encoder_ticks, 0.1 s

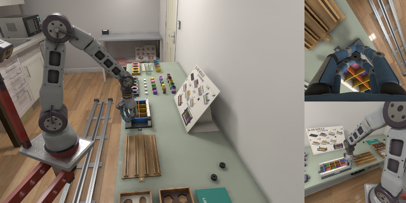R joints 48 10 132 0 38 -129, 570 -279 62, 0 0 -100, 16 99 0, 0, tips 19 -4 146, 18 6 146, -18 4 146, -18 -6 145. Torso joints 296. Base. Camera -228 -739 708, 80 32 -50, 36 -93 -1
2590,2166,3547,2052,2477,584,0,19,-4,146,18,6,146,-18,4,146,-18,-6,145,296,0,0,2048

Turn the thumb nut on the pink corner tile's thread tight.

2590,2167,3543,2051,2485,925,0,18,14,136,18,-21,129,-18,-24,128,-18,20,130,296,0,0,2048
